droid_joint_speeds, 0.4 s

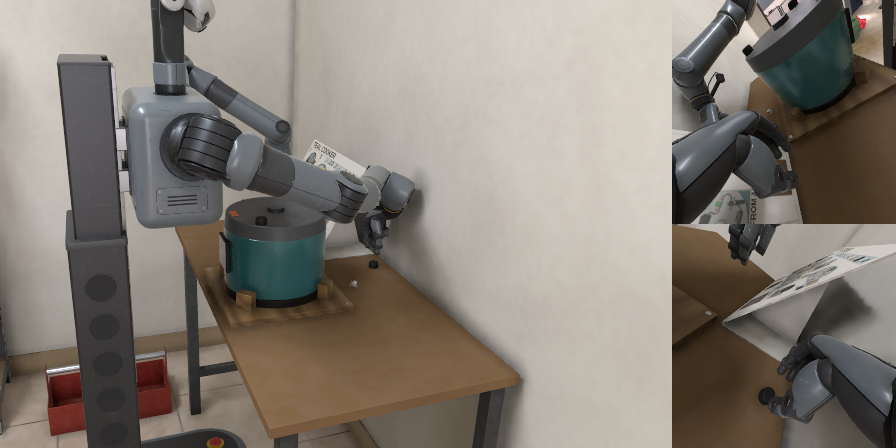R joints 66 11 -64 57 86 -53 -38, 606 142 64, 0 0 -100, 9 100 0, 34, tips 17 22 124, 26 72 125, 6 72 125, -13 41 67. L joints 60 105 -84 120 135 -45 -78, 410 330 115, 1 0 -100, -17 99 0, 29, tips 17 -24 123, 26 -70 125, 6 -69 124, -13 -40 67. Torso joints 606. Base. Camera -116 -1300 682, 36 87 -33, 93 -37 5

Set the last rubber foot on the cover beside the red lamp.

[-0.02, -0.07, 0.00, -0.13, 0.01, 0.03, -0.09, 0.65, 0.000, 0.000, 0.000, 0.000, 0.000, 0.000, 0.000, 0.000, 0.000, 0.000, 0.000, 0.000, 0.00, 0.00, 0.00, 0.00, 0.00, 0.00, 0.00, 0.70, 0.000, 0.000, 0.000, 0.000, 0.000, 0.000, 0.000, 0.000, 0.000, 0.000, 0.000, 0.000, 0.000, 0.000, 0.000, 0.000]
